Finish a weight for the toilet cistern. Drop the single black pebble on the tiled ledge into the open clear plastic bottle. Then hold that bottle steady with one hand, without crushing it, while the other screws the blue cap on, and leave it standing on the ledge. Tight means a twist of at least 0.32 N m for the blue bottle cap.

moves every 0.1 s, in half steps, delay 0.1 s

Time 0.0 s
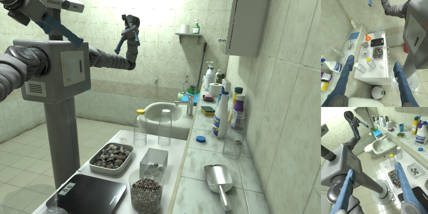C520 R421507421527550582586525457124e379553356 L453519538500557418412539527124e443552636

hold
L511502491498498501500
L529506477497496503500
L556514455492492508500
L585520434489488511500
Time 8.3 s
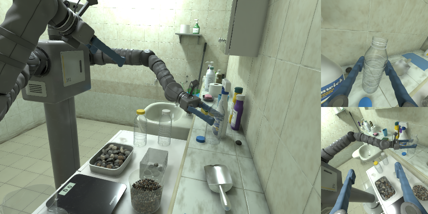C520 R459522425543552574577521440124e389559360 L560579440567523429427500432061e482532555

R657562517495526495500e567526535 L473496605498512499500
R659562517495526495500e570526538 L495496609498512499500
R659562517493526494500e571526543 L511496609500512500500
R659562517493526494500 L519498609500510500500
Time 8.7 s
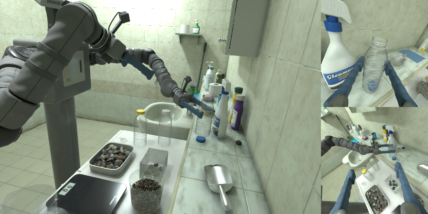C520 R484532428554552566569518430124e400563365 L554578456563523425423500436061e482532575

R659562517493526494500 L525498611501510498500
R659562517496528493460 L524502600500508500500
R657562517496528493460 L522510585500508500500
R657564517496526493460e574524568 L516516563
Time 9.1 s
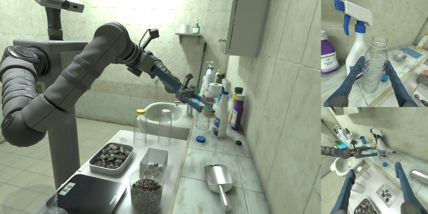C520 R512543431565552556558513420124e415567375 L558578475558523422420500440061e477538594

R658562515495526495500e577520575 L511524543
R659564517495526495460e577518582 L506528524
R658562515493526494460e576512585 L503532513
R655566518493526494460 L501528504
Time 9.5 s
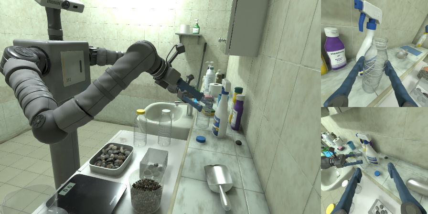C520 R537553434573552545548510413071e427569387 L560582482557523421419500442061e475545598

R650574519495526495500
R643586523495526495500e559500587
R634598527495526495500e552496581
R624610530493526494500e548496582
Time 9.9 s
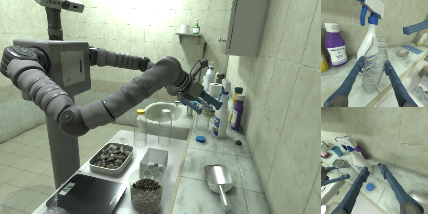C520 R561565437579551534536506407038e438569401 L560585483557523421419500442061e474547598

R616618532494528492500e545496585
R605622533494528492500e544492589
R593622532496528493500e542488597
R575606527495524495500e540480594
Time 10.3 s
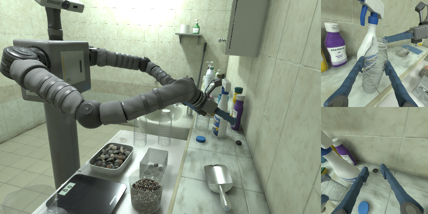C520 R580584442584549521523502403038e445567415 L560585483557523421419500442061e474547598

R556586522497518495500e532478586
R538558513497512497500
R521532506
hold
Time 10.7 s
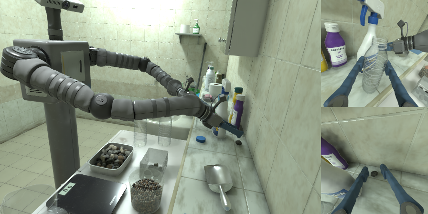C520 R588596446587548513514500401038e449565425 L560585483557523421419500442061e474547598

hold
R500502500
hold
hold
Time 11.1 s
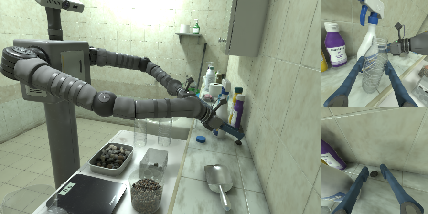C520 R590598446587548511513500401038e450564427 L560585483557523421419500442061e474547598

R509514505503504490500
R516526509503506480500
R520534512505506476500
R515530513502504478500
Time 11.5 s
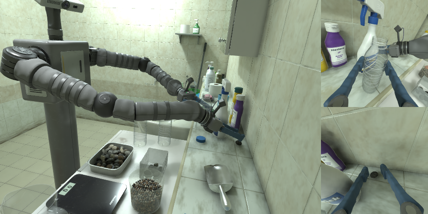C520 R591600447590542510511500401038e450566429 L560585483557523421419500442061e474547598

R514524508503502482500 L500500500
R512522508502502486500
R510520503501502490500
R505514504
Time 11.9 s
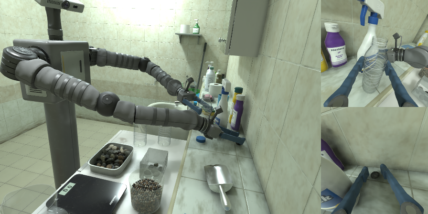C520 R593605448594533509510501400038e450567436 L560585483557523421419500442061e474547598

R502512501
R502508501
R501506498
hold
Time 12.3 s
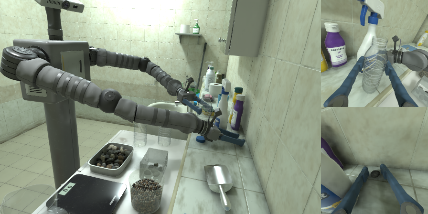C520 R594606448595531509509500400038e451565440 L560585483557523421419500442061e474547598

hold
hold
hold
R500502500500500500488
hold
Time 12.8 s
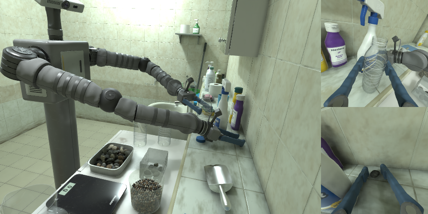C520 R594607448594532509509500400038e451565440 L560585483557523421419500442061e474547598

hold
hold
hold
hold
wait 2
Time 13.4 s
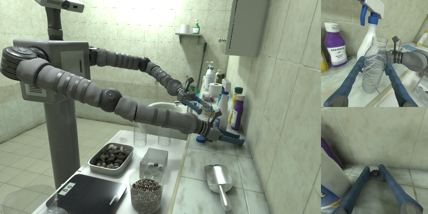C520 R594607448595532508509500400027e451564440 L560585483557523421419500442061e474547598

R491498504500498506500
R482494499499498510500e480538438
R471490492499500512500e473544424
R461488489498502514500
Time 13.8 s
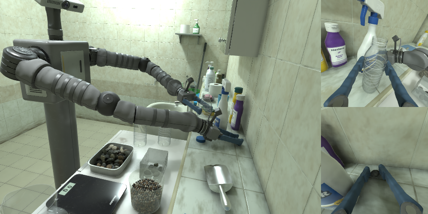C520 R592606448593536509510500400027e449569434 L560585483557523421419500442061e474547598

R452490493498500516500
R448488492498500516500
R446490491500500516500e475512427
R448492492500500515500
